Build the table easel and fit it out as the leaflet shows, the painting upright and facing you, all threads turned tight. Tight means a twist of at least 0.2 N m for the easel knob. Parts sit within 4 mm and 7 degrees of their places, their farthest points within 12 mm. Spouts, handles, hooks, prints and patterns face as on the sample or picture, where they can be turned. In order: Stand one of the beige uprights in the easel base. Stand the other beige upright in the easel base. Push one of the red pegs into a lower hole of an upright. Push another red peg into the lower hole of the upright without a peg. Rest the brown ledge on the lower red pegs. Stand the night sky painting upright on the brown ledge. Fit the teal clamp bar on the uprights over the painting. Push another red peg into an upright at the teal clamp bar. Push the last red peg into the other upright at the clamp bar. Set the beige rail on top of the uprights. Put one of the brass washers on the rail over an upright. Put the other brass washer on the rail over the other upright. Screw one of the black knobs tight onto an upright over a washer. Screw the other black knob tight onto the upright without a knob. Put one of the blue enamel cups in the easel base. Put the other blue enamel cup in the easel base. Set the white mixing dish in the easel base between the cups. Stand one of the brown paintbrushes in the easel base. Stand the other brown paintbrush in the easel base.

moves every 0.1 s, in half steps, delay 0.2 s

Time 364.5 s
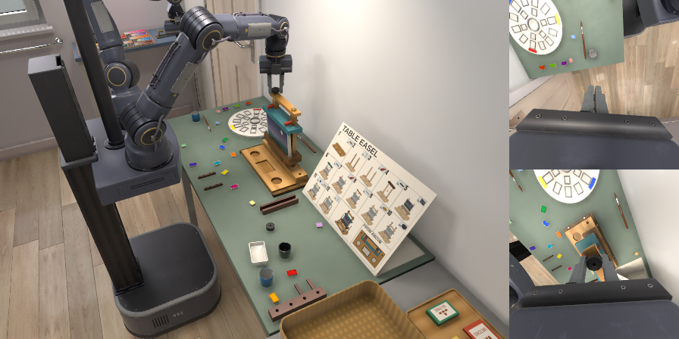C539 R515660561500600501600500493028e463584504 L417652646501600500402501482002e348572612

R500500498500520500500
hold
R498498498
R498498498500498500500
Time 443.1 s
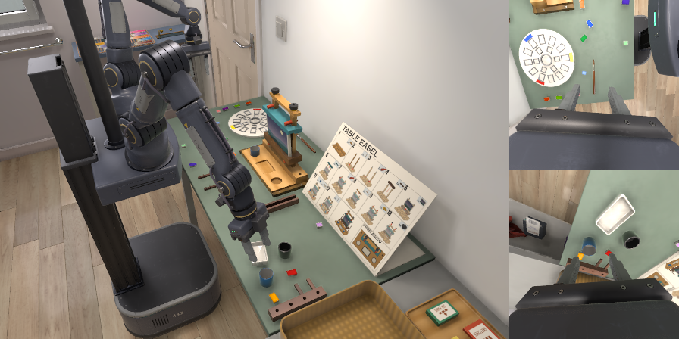C539 R501709413527595482556500583055e449589450 L433665627506599486403503476054e364568608

R499504494 L437448573515506506500
L456462550513504504500
R500500498 L473476531509502503500
L488488514
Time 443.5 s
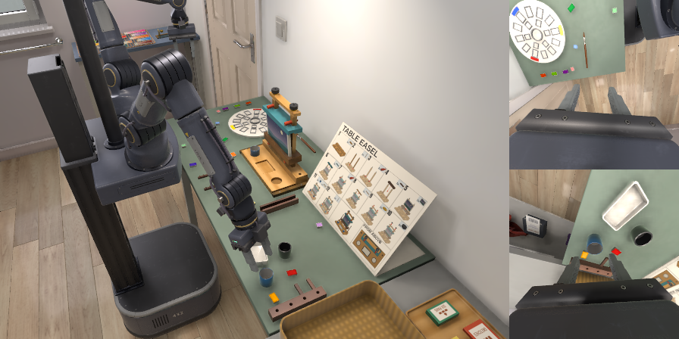C539 R501711411528594481557500582055e450591449 L418654643502600497402501481054e346575618

L495494507
L496496503
hold
hold
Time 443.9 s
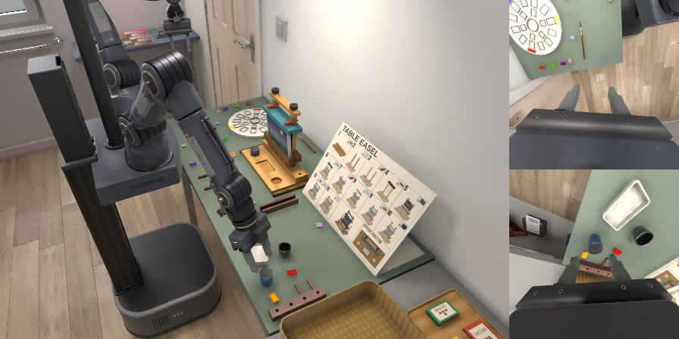C539 R501711410528594480557500582055e450591449 L416652646501600500402501482054e344576618

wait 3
R498498502 L500500500
hold
L498500500
hold
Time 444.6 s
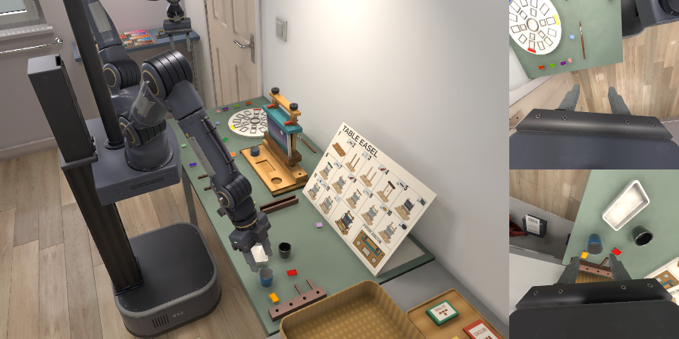C539 R501711411528594480557500582055e450591449 L416651646501600500402501482054e344575618

hold
R500510500
R504524499
R508540497
R511548494500498498500
R509550494
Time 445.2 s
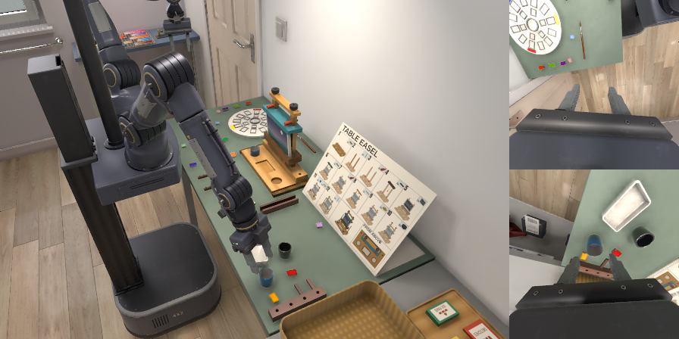C539 R502713410528594481557500582055e451593448 L416651646501600500402501482054e344576618

R506542497
R502530500
R500518498
R498508498
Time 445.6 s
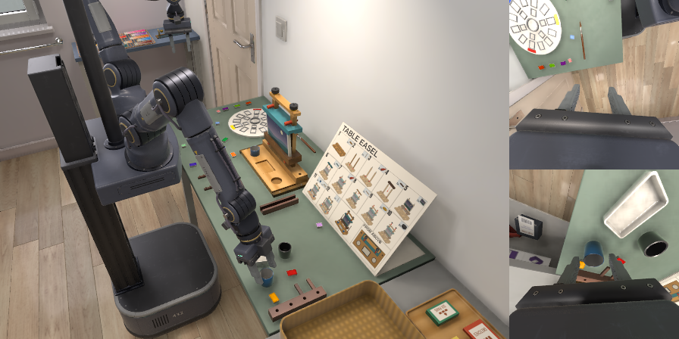C539 R504723409528594481557500582055e456600444 L416651646501600500402501482054e344576618

R498502500
hold
R498498502500500500478
hold
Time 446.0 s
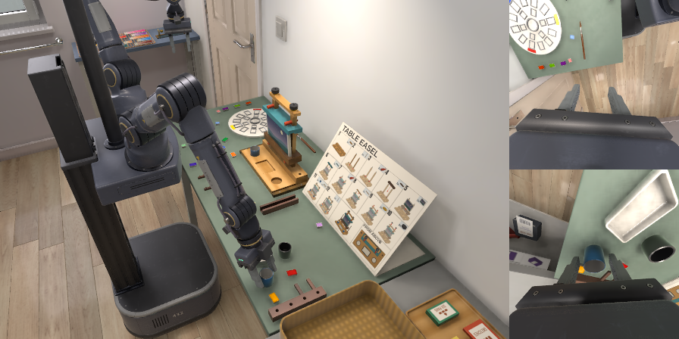C539 R504726409529594481557500582055e457602443 L416651646501600500402501482054e344575618

hold
hold
hold
hold
hold
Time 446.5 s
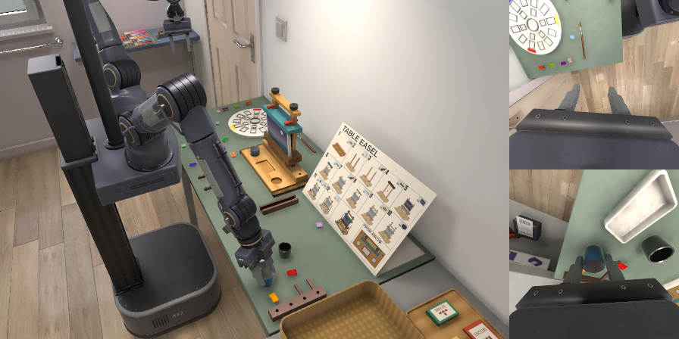C539 R504726409528594481557500582037e457602443 L416651646501600500402501482054e344575618

R498498500500500500495
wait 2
R500482500
R501462504500498500500
R502448522500490500500
R504442546500478500500
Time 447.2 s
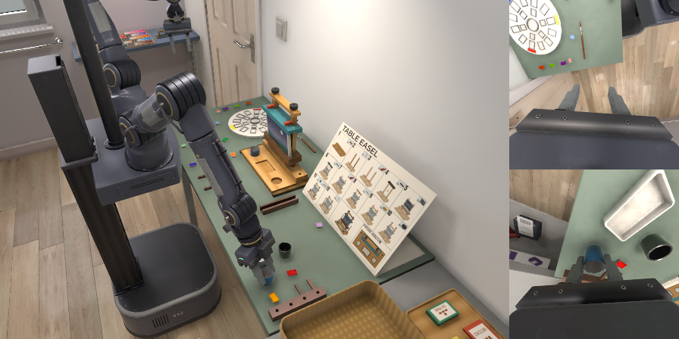C539 R504724409528594481556500583037e457601443 L416651646501600500402501482054e344576618

R507448580500464500500
R513458611500450500500
R515474629500444500500
R514486635500442500500
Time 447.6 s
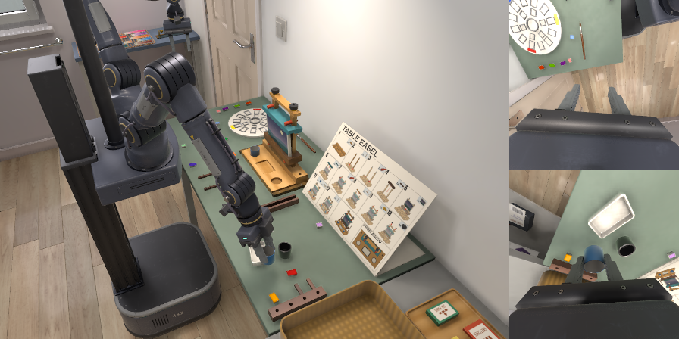C539 R506713422532594487539500592037e451592448 L416651646501600500402501482054e344575618

R515494641500442500500
R514498644502442500500
R513500640502444500500
R514500642500442500500
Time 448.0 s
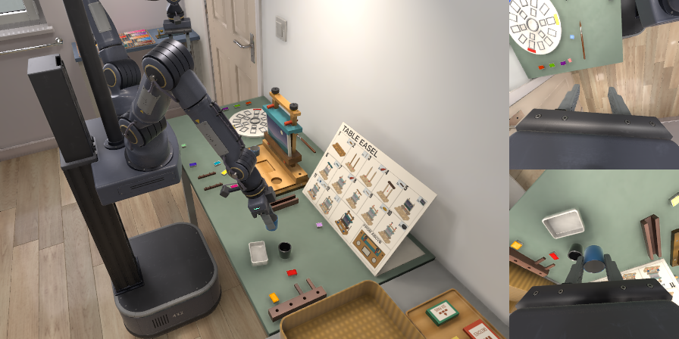C539 R509710455534594502492501600037e451587455 L416651646501600500402501482054e344576618

R513498640500442500500
R511498640502442500500
R511498638502444500500e536516522
R510500634500446500500e541520526
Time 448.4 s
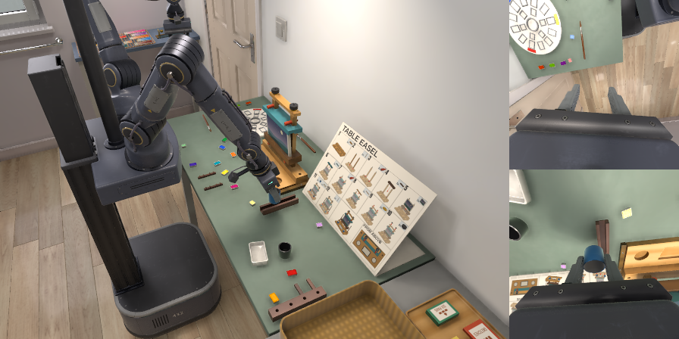C539 R512711481531594515456501590037e456587460 L416651646501600500402501482054e344576618

R510500620500450500500e541520526
R507502602500456500500
R504518570502470500500
R500532536502486500500
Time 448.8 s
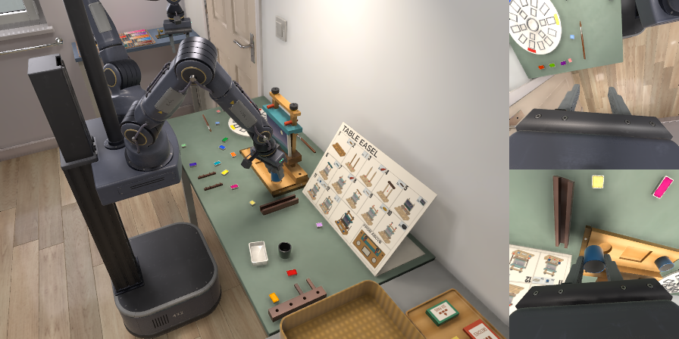C539 R514711509523594525425500566037e464591466 L416651646501600500402501482054e344576618

R500532514500494500500
R499526504
R498516500
R498508498
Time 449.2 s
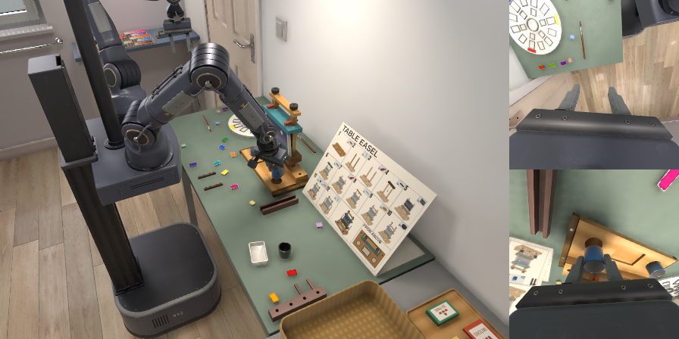C539 R515717516519594528418500557037e471596470 L416651646501600500402501482054e344576619

R500504498
R500502498
hold
hold
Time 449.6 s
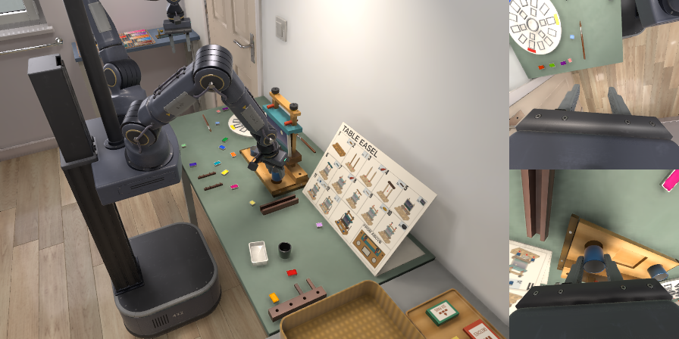C539 R515719516519594528418500557037e473598471 L416651646501600500402501482054e344576619

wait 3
R498500498502500500500
R496504499504500499500
R495508497
R496508499
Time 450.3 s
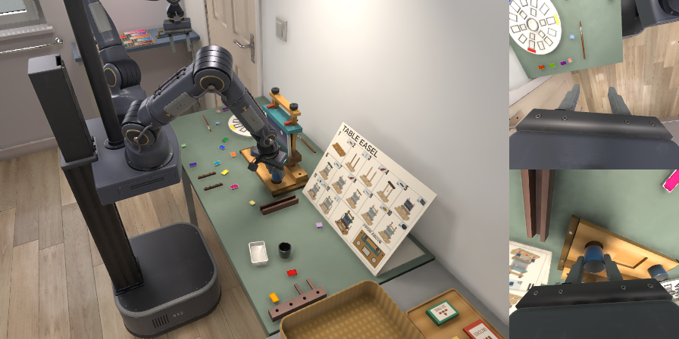C539 R515719516520594528418500557037e473598470 L416651646501600500402501482054e344576619

R498508498
R498508500
R500510498
R498510498
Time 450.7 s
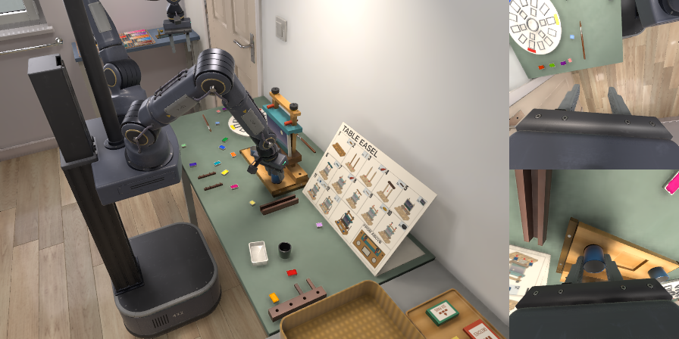C539 R514722516520594529418499557037e474599470 L416651646501600500402501482054e344576618

R498508500
R498508500
R500506500
hold
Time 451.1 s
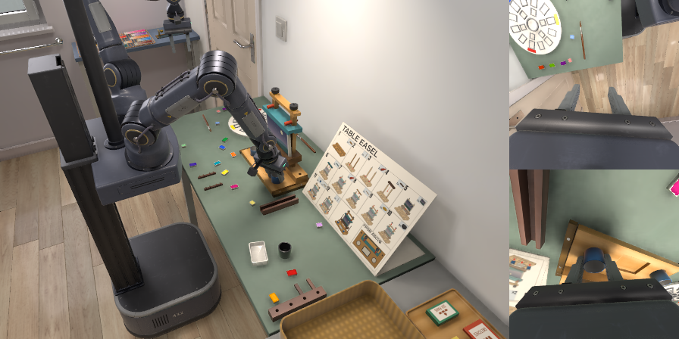C539 R514724516520594529418499557037e475601470 L416651646501600500402501482054e344576619

hold
R498502498500500500517
hold
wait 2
R498500500
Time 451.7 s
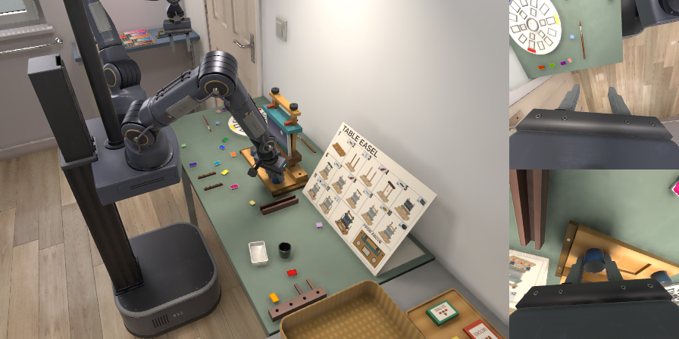C539 R514724516520594529418500557037e476601471 L416651646501600500402501482054e344576618

hold
hold
hold
R495484495
R492466489500500498539
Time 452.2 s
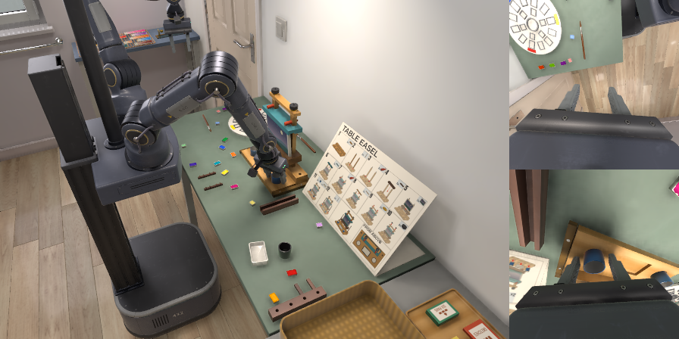C539 R514725516520594529418499557054e476602471 L416651646501600500402501482054e344576619

R487450480500502500500
R483448470500504500500
R483460446500512502500
R481478424499520504500
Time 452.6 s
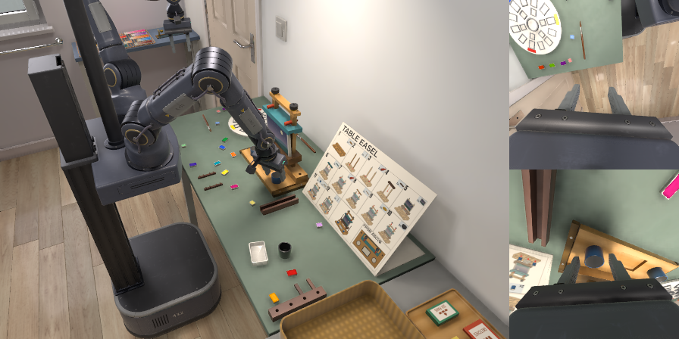C539 R513719514520594529418500558061e471597468 L416651646501600500402501482054e344576619

R478490394497528507500
R474496379495534507500
R474498368495538507500
R474498368495540509500
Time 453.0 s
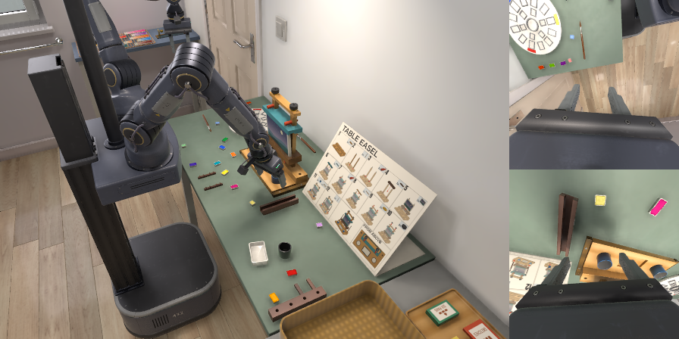C539 R509713498521594525427498568093e461592460 L416651646501600500402501482054e344576618

R472498371495538509500
R472498369493538507500
R472500371493538507500
R472498369493538507500
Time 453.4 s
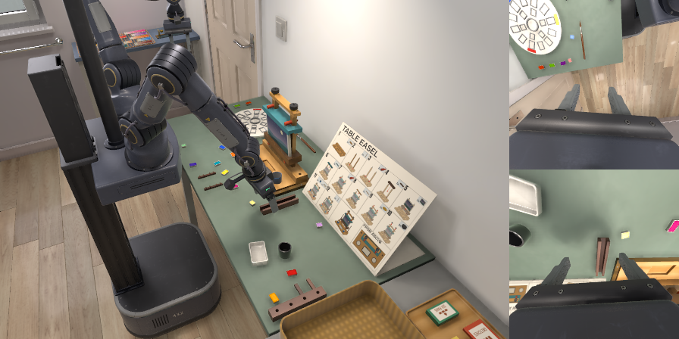C539 R503713467521597514452497588093e449589451 L416651646501600500402501482054e344575618

R475498387495534507500
R479498408497528507500
R485500436497520505500
R492500465498510502500
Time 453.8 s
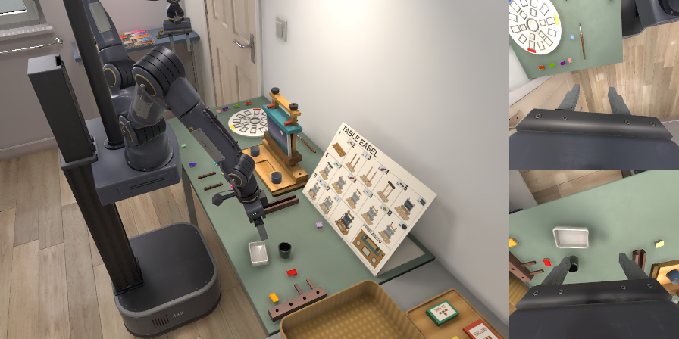C539 R499713443519598506475499597093e446589447 L416651646501600500402501482054e344575618

R495498483498506500500
R496498490
hold
R498498498500500500500
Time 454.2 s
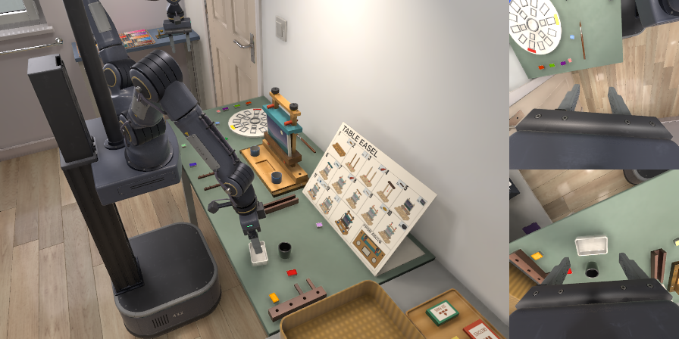C539 R497713434517598503485500599093e445590446 L416651646501600500402501482054e344575618

hold
hold
hold
R500512500
R502526500
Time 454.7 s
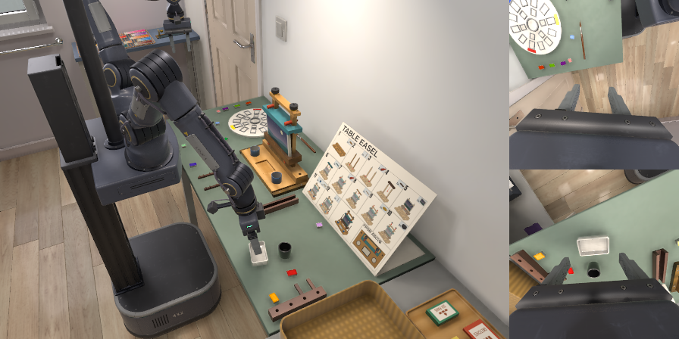C539 R497713433517598503485500599093e445590446 L416651646501600500402501482054e344575618

R502540500
R502548502
R502548502
R502542500
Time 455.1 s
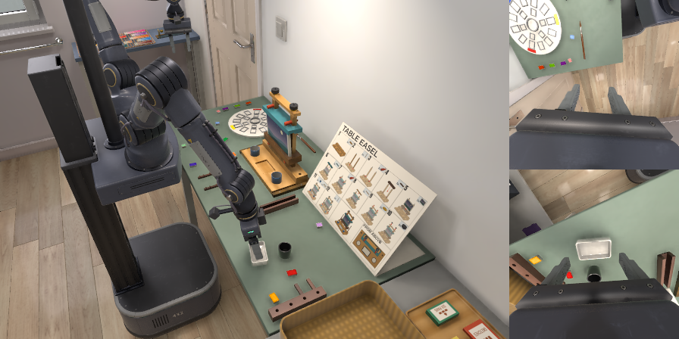C539 R497719433517598503485500599093e447594444 L416651646501600500402501482054e344575618

R500530500
R500520500
R498508500
hold
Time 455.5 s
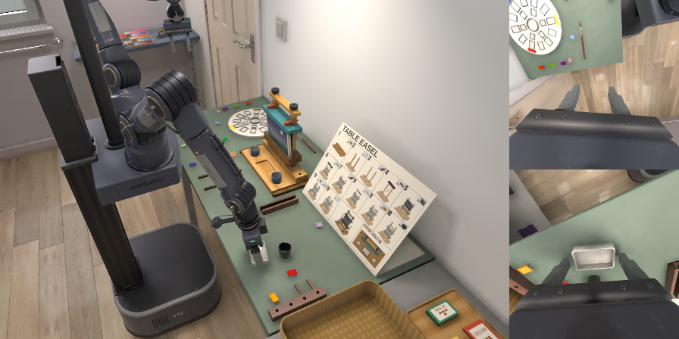C539 R498727433517598503485500599093e452600441 L416651646501600500402501482054e344576618

hold
R498498500500500500478
hold
hold
hold
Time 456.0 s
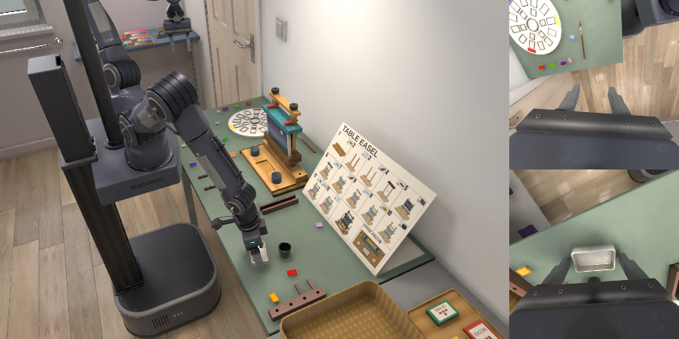C539 R498728433517598503485500599091e453601441 L416651646501600500402501482054e344575618

hold
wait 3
R498482502
R499466506
R501456528500498500500
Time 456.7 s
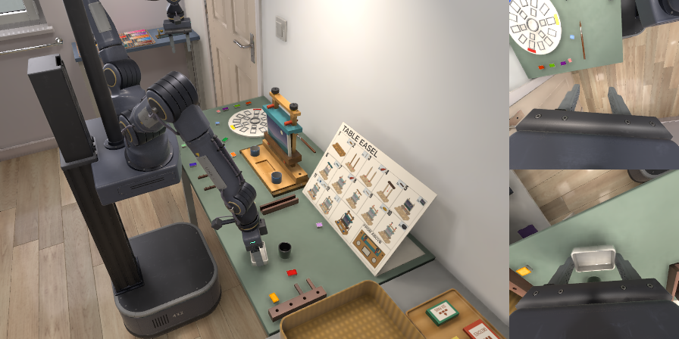C539 R498728433517598503485500599077e452600441 L416651646501600500402501482054e344575618

R503458556500496500500
R505466588500492500500
R507474614500490500500
R507478629500490500500
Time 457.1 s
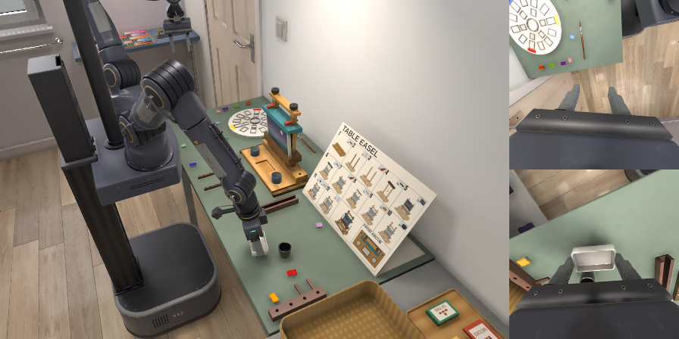C539 R498721439517598503484500599077e451594446 L416651646501600500402501482054e344575618

R508480633500490500500e526474569
R508482634500488500500
R506482635500488500500
R508486633502490500500
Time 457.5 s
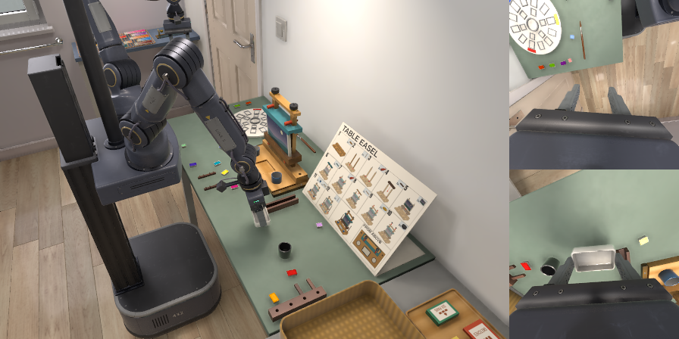C539 R500716464517598504477500597077e456588460 L416651646501600500402501482054e344576618

R508490633502490500500
R509492636502488500500
R507494637500488500500
R508496633500488500500
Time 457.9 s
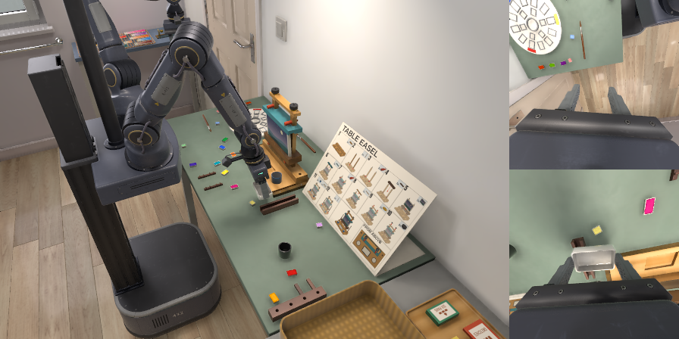C539 R502713497516598506468500595077e463584482 L416651646501600500402501482054e344576618

R508496633500488500500
R506498619502490500500
R504504599502492500500
R503520564
